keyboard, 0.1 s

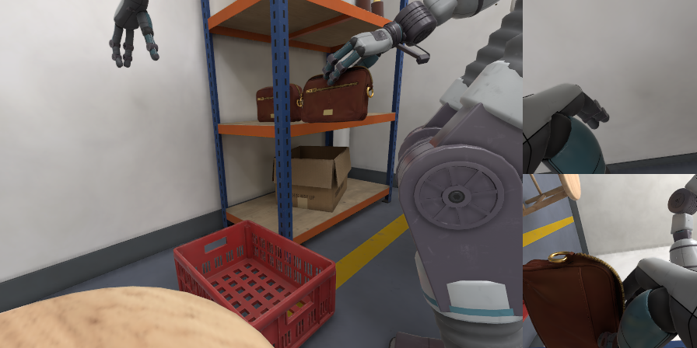R 214 -73 754, -65 63 41, -67 -23 -71, 13, tips 22 41 152, 30 74 154, 6 74 154. L -356 -167 797, 0 100 0, 87 0 -49, 119, tips 21 13 152, 30 -130 154, 6 -130 154. Camera 578, -1 25 97, 100 5 0

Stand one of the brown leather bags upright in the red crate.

R> a24 f8 s12 k1 q1 j1 x13
